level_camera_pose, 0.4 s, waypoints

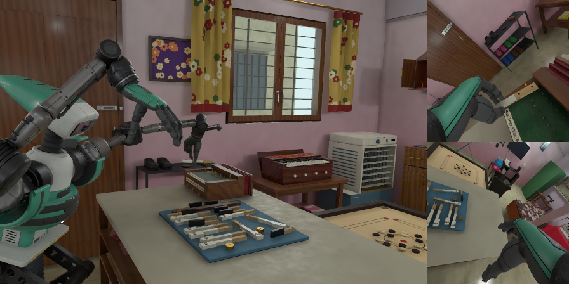R -143 108 815, 0 100 0, 100 0 -5, 96, tips 15 -12 123, 21 106 124, 4 106 125, -13 107 122, -28 104 102. L -91 318 1704, -5 100 -2, 40 0 -92, 10, tips 15 -33 124, 24 -57 126, 6 -59 125, -10 -41 60, -22 -41 54. Base. Camera 466, 0 13 99, 100 -2 0
R464527454500600500600500495096t500500500i500500500m500500500r500500500l500500500 L477579676495600498540500408010t500500500i500500500m500500500r500500500l500500500 B500500500

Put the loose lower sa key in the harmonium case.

L477587676495600498541500409000t501493498i499504499m500502499
